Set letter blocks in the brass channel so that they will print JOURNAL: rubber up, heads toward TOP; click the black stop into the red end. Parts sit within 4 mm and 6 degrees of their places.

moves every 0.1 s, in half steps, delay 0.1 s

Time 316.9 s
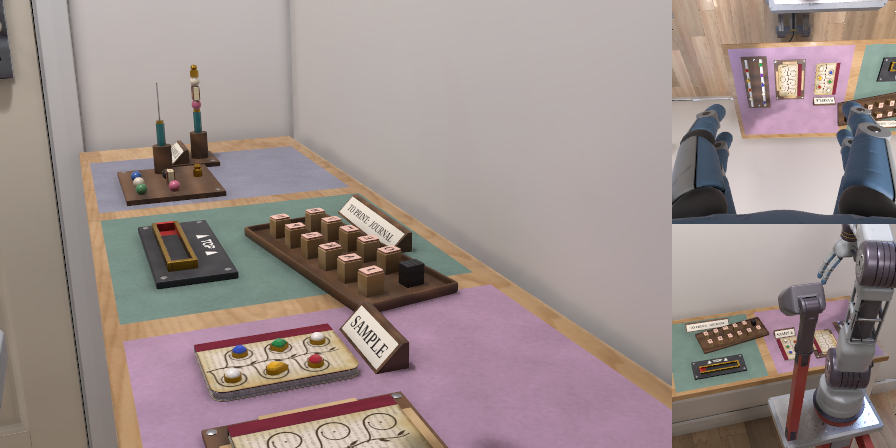C518 R502495346501600500467500594126t518426647i518574647m482574647r482426647e408420342

hold
R502500506500504500500t500504500i500496500m500496500r500504500
R503500513500508500500t500507500i500493500m500493500r500507500
R505500532500518500500t500510500i500490500m500490500r500510500
R510500551500530500500t500510500i500490500m500490500r500510500
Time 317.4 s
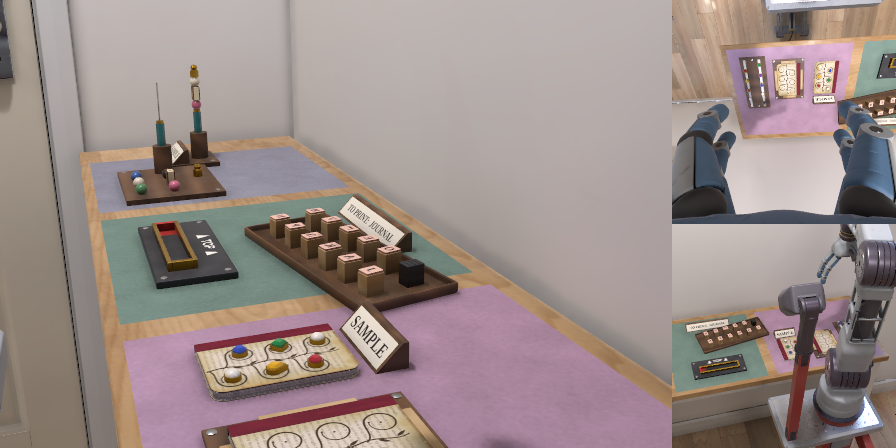C518 R502495348501600500471500596120t518432647i518568647m482568647r482432647e408420342

R513506570500540500500t500509500i500490500m500490500r500510500
R514514581500548500500t500507500i500490500m500490500r500510500
R515528588500552500500t500505500i500489500m500489500r500511500
R516544590500554500500t500505500i500489500m500489500r500511500
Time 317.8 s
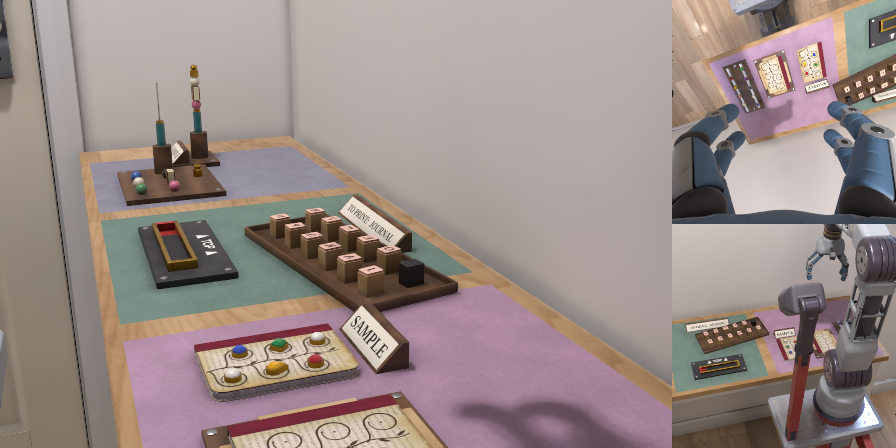C518 R505497364501600499504500600094t518444647i518554647m482554647r482446647e415420341

R514566590500552500500t500506500i500489500m500489500r500511500
R514582590502552499500t500507500i500489500m500489500r500511500
R511594589502554499500t500508500i500489500m500489500r500511500
R511600589502554499500t500509500i500489500m500489500r500511500
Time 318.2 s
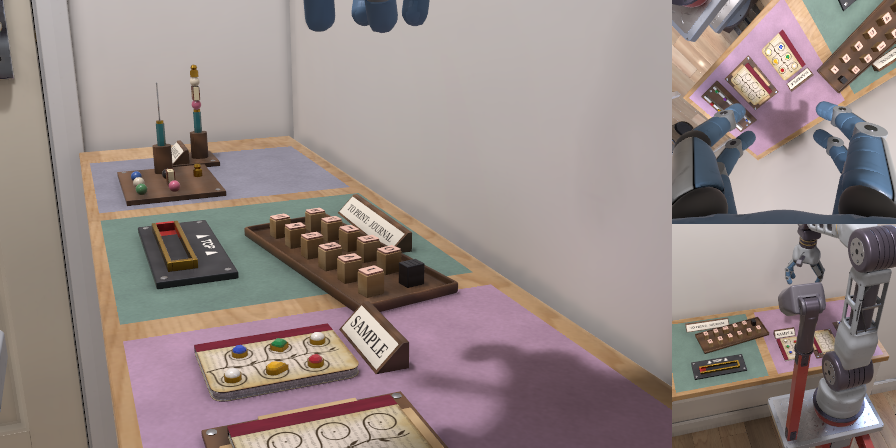C518 R508513383500600499539501592073t518452647i518541647m482541647r482459647e427420345

R511602589502554499500t500509500i500488500m500488500r500512500
R512602591502554499500t500509500i500488500m500488500r500512500
R509600588502552499500t500509500i500488500m500488500r500512500
R509602583503548500500t500509500i500494500m500494500r500506500
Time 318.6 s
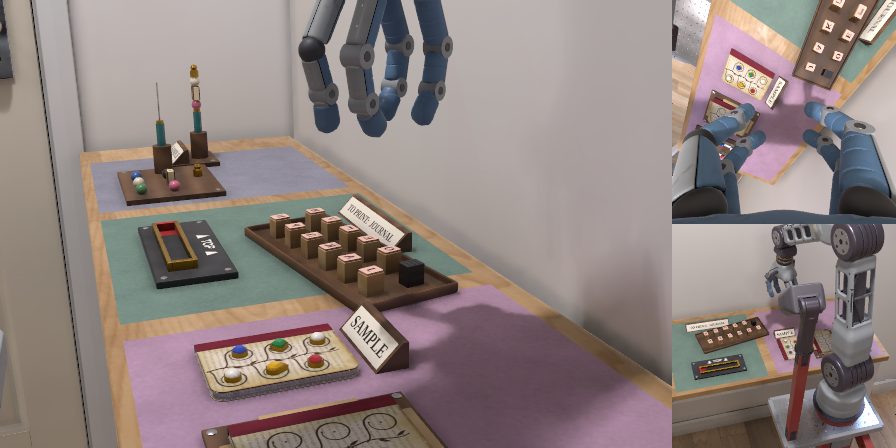C518 R510533401500600499570500572048t518463647i518527647m482527647r482473647e442423356

R507600569503540500500t500510500i500494500m500494500r500506500
R506598552502530499500t500511500
R504586530502518499500t500502499i500498499m500498499r500502499
R500574513t500504499i500492498m500492498r500508498
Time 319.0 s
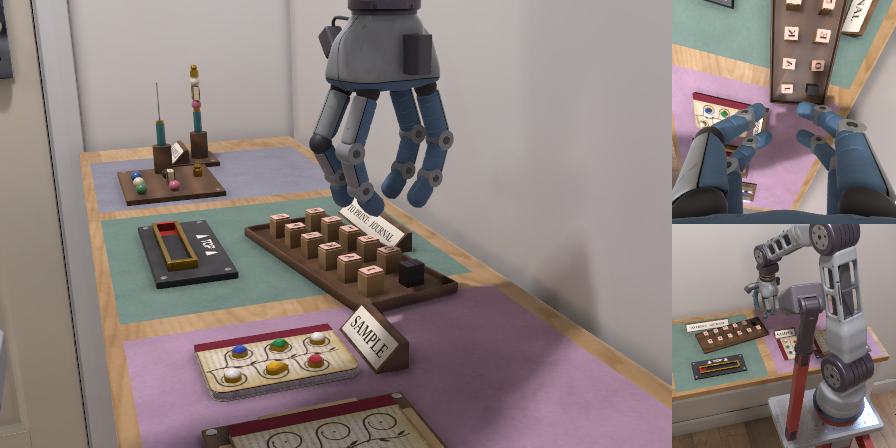C518 R512552412500600500584500555031t518474647i518522647m482522647r482478647e454428369

R501554502t500503500i500499500m500499500r500501500
R500536500500500500500
R502516499t500501500i500502500m500502500r500498500
R500506500t500502500i500502500m500502500r500498500
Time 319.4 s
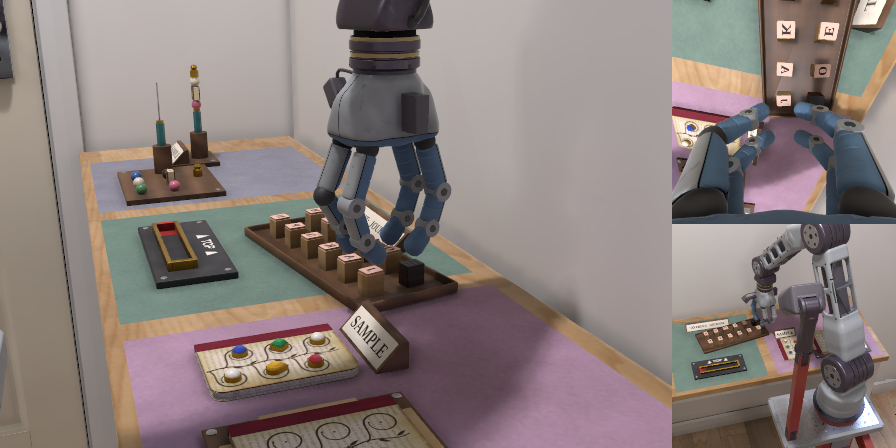C518 R512561413500600500584500554027t518477647i518520647m482520647r482480647e459431372

Rt500502500i500501500m500501500r500499500
R500500500
hold
R500502500
R498510501500502500500
R497518503
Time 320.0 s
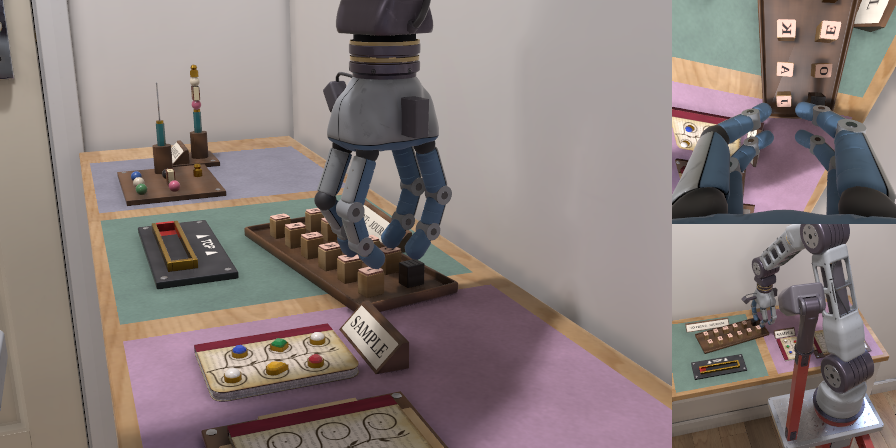C518 R512561412500600500584500554026t518479647i518521647m482521647r482479647e459431372

R498522501
R500524500
R500526500
R500524500
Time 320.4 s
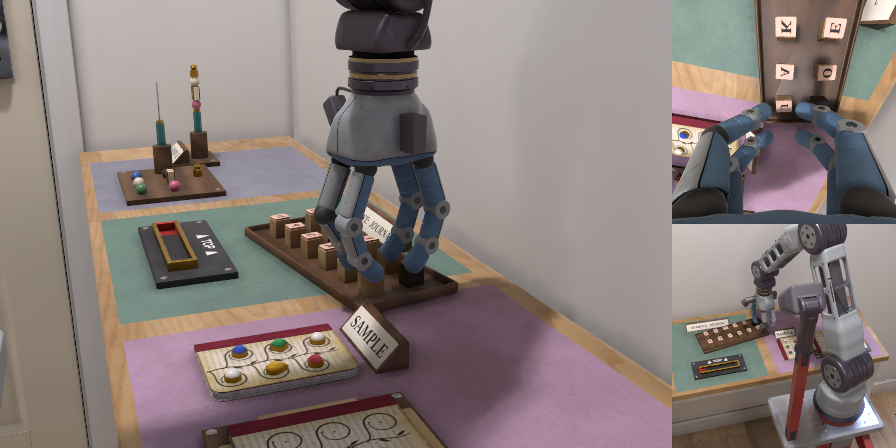C518 R511566413500600500585500553026t518479647i518521647m482521647r482479647e462433375

R500514500
R500506500
hold
hold
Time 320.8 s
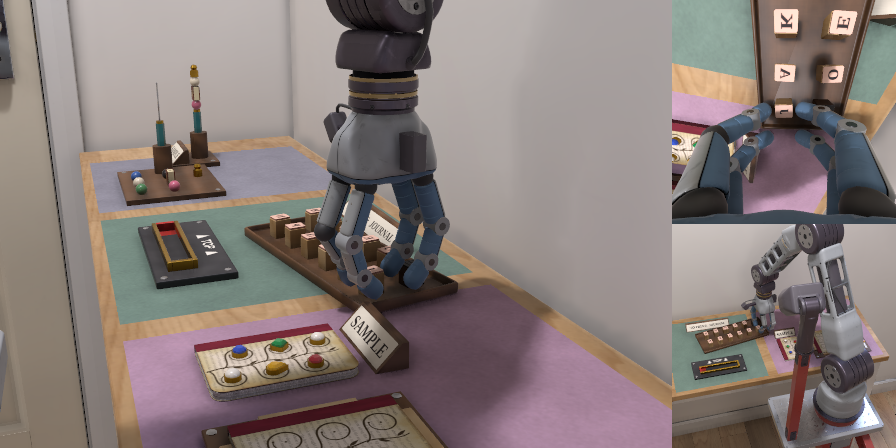C518 R511568413500600500585500553026t518479647i518521647m482521647r482479647e463434375

Rt500502500i500499500
Rt500505500i500493498
hold
Ri500493498
Ri500493498
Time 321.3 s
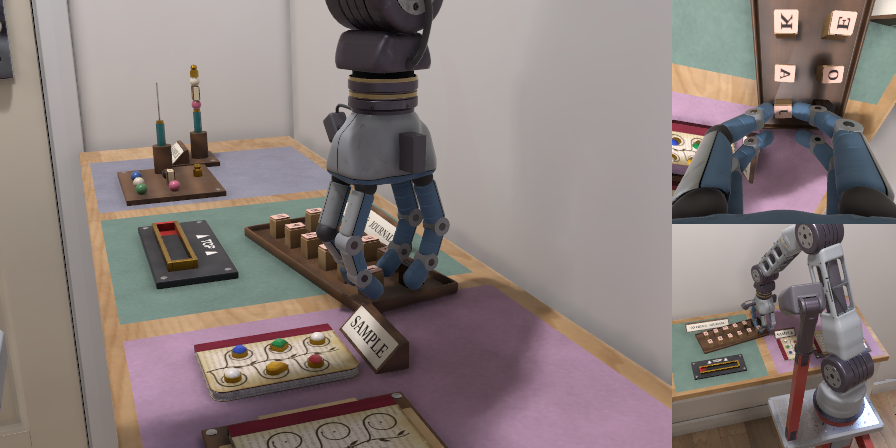C518 R511568413500600500585500553017t518482647i518516645m482521647r482479647e463434375

Rt500503499
Rt500504499i500494498
Rt500506498
Rt500507498
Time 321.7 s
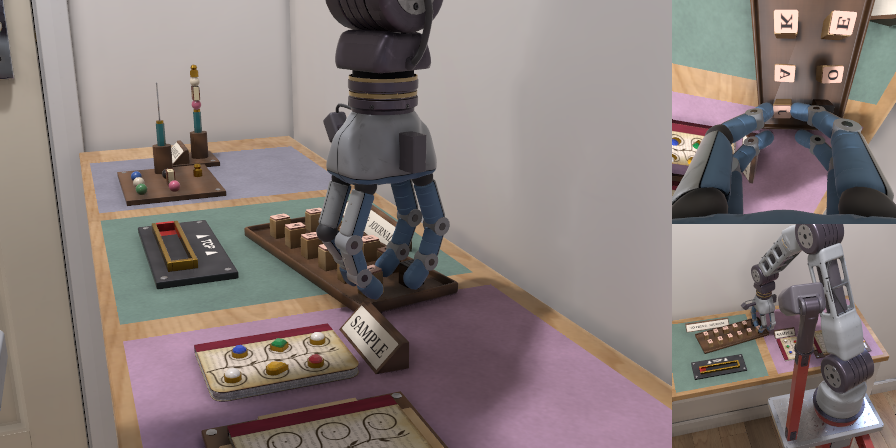C518 R511568413500600500585500553016t518482647i518515645m482521647r482479647e463434375

Rt500508497
hold
hold
R500488500
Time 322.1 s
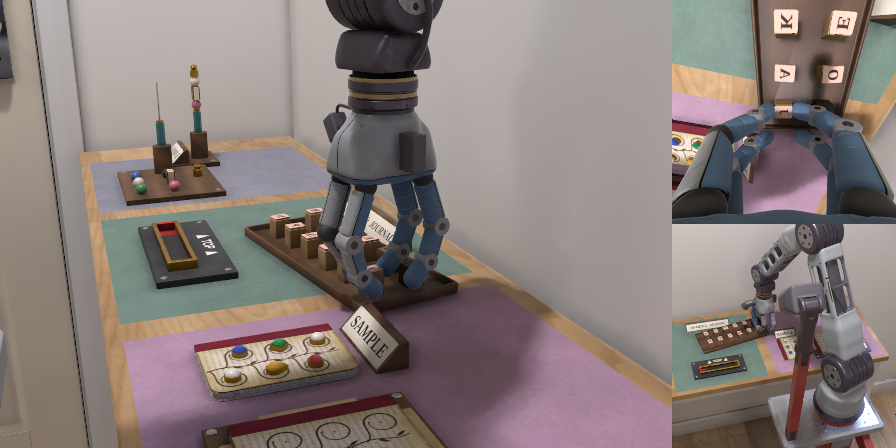C518 R511568413500600500585500553016t518484646i518516645m482521647r482479647e463434375

R498474501503502500500
R493458503
R478454508500504500500
R448464519498506501500
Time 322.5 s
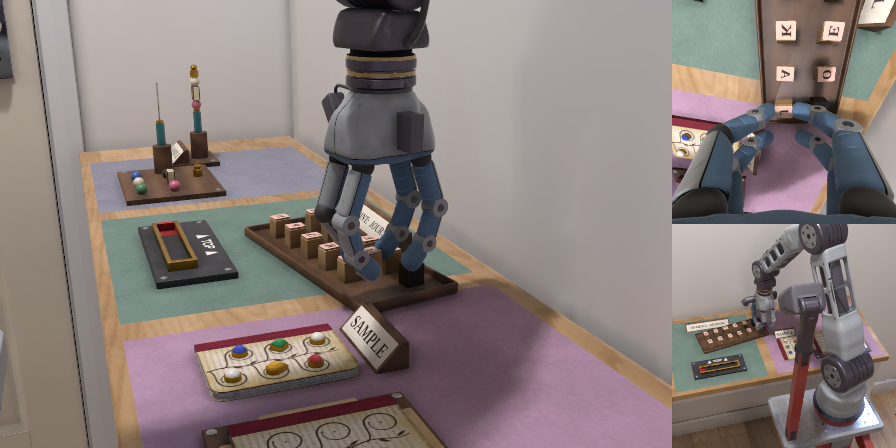C518 R510561414500600501586499552016t518484646i518516645m482521647r482479647e458431372

R416480530498510501500
R392492539500514500500
R382498542500516500500
R378500543500516500500
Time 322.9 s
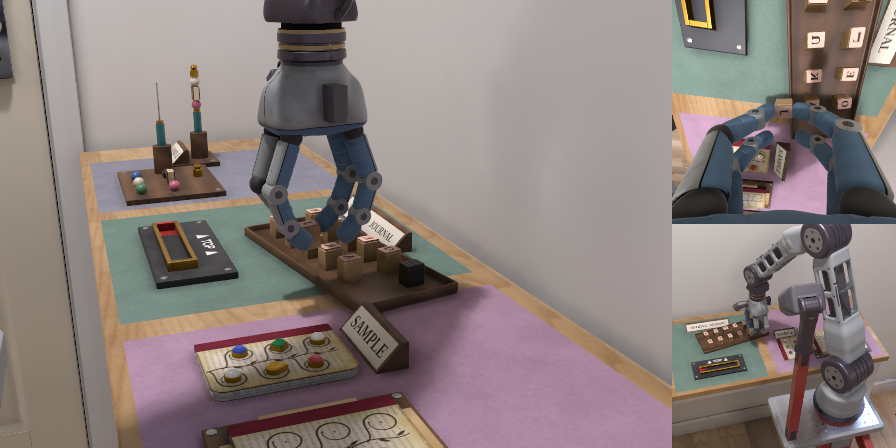C518 R490558421500600500590500544016t518484646i518516645m482521647r482479647e447427372

R378502543500514500500
R385502542501514502500
R401506537501514502500
R429514524
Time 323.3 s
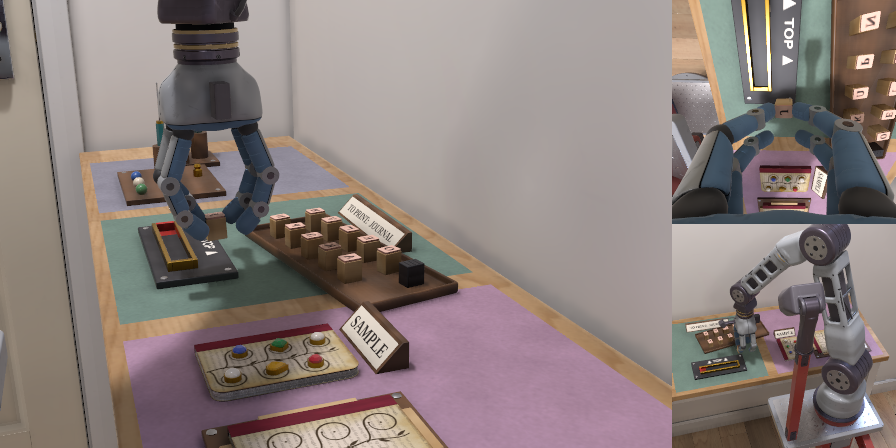C518 R467559429500600500594499535016t518484646i518516645m482521647r482479647e437426374

R460524514501504502500
R484526505
R494518502
R498510501
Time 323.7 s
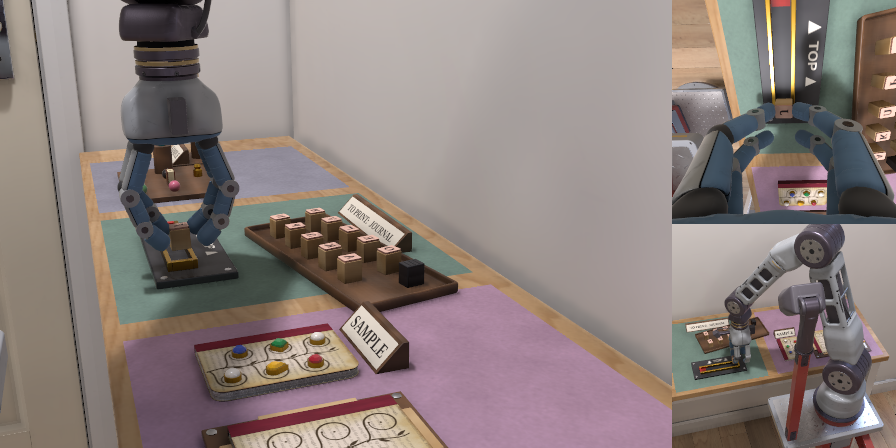C518 R462563431500600501594500533016t518484646i518516645m482521647r482479647e437427377

hold
hold
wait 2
R500504500
R500508500
